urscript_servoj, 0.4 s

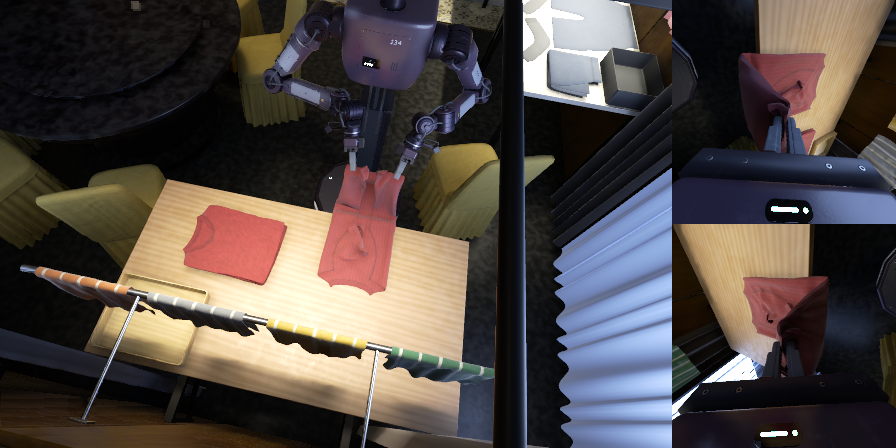R joints 6 36 -62 133 26 -77 -49, 369 -30 1051, 56 20 -80, -82 1 -58, 7. L joints -24 32 -7 140 -46 -61 -15, 368 137 1051, 56 -22 -80, 82 0 58, 7. Torso joints 900. Base. Camera 1231 29 2265, -45 -5 -89, -20 98 4
servoj([0.1132, 0.6279, -1.0872, 2.3178, 0.4620, -1.3417, -0.8618]) # right
rq_move(239) # right
servoj([-0.4149, 0.5597, -0.1270, 2.4370, -0.7995, -1.0705, -0.2576]) # left
rq_move(239) # left
set_torso([0.900])
set_base([0.000, 0.000, 0.0000])

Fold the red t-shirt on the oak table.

servoj([0.1371, 0.6456, -1.1171, 2.3255, 0.4734, -1.3431, -0.8447]) # right
servoj([-0.4282, 0.5720, -0.1284, 2.4482, -0.7783, -1.0682, -0.2657]) # left
set_base([0.079, 0.000, 0.0016])
